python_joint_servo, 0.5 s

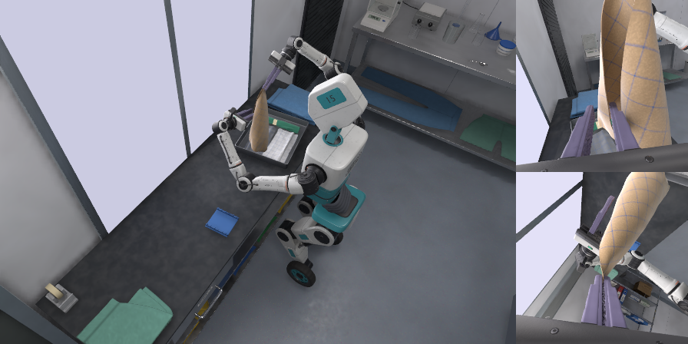R joints 126 26 -79 65 141 -80 126, 465 16 521, 7 81 -59, -92 -18 -35, 2. L joints 64 21 -22 77 109 -89 -46, 525 25 328, -8 -96 -26, -100 8 0, 27. Torso joints 254. Base. Camera -290 1231 1639, 33 -53 -78, -81 -58 6
right.servo_j([2.199, 0.457, -1.377, 1.136, 2.456, -1.389, 2.198])
right.gripper.move(0.002)
left.servo_j([1.124, 0.364, -0.390, 1.342, 1.894, -1.545, -0.805])
left.gripper.move(0.027)
torso.move(0.254)
base.move(0.000, 0.000, 0.000)

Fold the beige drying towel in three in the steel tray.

right.servo_j([2.199, 0.457, -1.377, 1.136, 2.456, -1.389, 2.197])
right.gripper.move(0.001)
left.servo_j([1.067, 0.389, -0.382, 1.382, 1.880, -1.526, -0.818])
